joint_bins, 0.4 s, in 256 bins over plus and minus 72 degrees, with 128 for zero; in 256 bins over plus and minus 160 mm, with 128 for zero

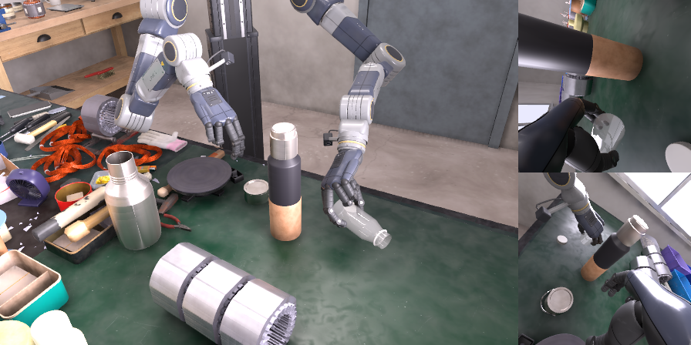R joints 42 38 -57 116 34 -94 11, 459 -130 166, 0 0 -100, 91 42 0, 73, tips 15 3 124, 24 91 125, 6 91 125, -10 40 66, -22 39 59. L joints 30 56 -78 68 48 -38 -43, 666 98 61, 55 21 -81, -37 93 0, 42, tips 15 -21 124, 24 -77 125, 6 -79 125, -10 -42 57, -22 -42 51. Torso joints 554. Camera 1317 -234 646, -82 17 -55, 24 97 -5

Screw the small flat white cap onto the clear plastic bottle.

128 128 128 128 128 128 128 194 128 128 128 128 128 128 128 128 128 128 128 128 128 128 128 136 101 128 166 64 93 183 70 129 126 127 128 128 128 128 129 128 128 127 127 128 128 128 128
